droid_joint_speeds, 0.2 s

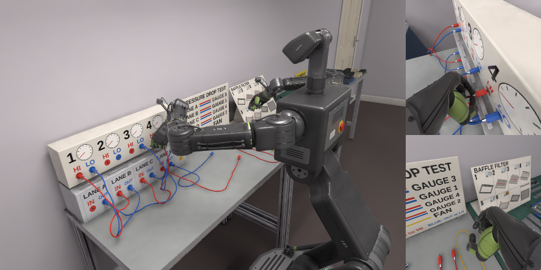R joints 85 79 -87 125 50 -62 114, 491 -304 189, 35 47 -81, 72 -69 -9, 4, tips 17 33 107, 18 61 108, 6 43 74, -10 40 66, -22 39 59. L joints 86 41 -84 88 53 -95 147, 613 274 173, 47 -23 -85, 1 -97 26, 0, tips 16 -40 105, 19 -55 108, 7 -45 63, -10 -43 56, -22 -42 51. Torso joints 423. Base. Camera -333 972 738, 62 -66 -42, -74 -66 -6

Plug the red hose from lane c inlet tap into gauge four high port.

[0.00, 0.00, 0.00, -0.01, 0.00, 0.00, 0.00, 0.95, 0.000, 0.000, 0.000, 0.000, 0.000, 0.000, 0.000, 0.000, 0.000, 0.000, 0.000, 0.000, 0.000, 0.000, 0.000, 0.01, -0.05, 0.01, -0.06, 0.00, -0.01, -0.02, 1.00, 0.000, 0.000, 0.000, 0.000, 0.000, 0.000, 0.000, 0.000, 0.000, 0.000, 0.000, 0.000, 0.000, 0.000, 0.000, 0.000, 0.000, 0.000, 0.00]
